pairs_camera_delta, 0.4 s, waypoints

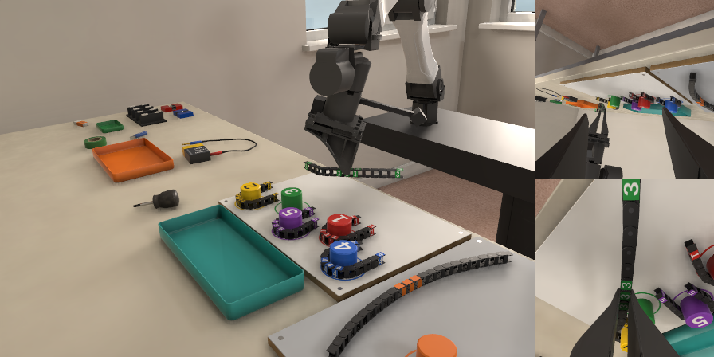R 149 -20 846, -20 87 46, -30 39 -87, 9. L 458 -14 702, -73 49 47, -10 61 -79, 75. Camera 392, -6 -92 -39

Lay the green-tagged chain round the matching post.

R: position x=-42 y=+1 z=+0 rotation rx=-1.4 ry=+29.1 rz=+14.3 grip=-4 | L: position x=+0 y=+0 z=+0
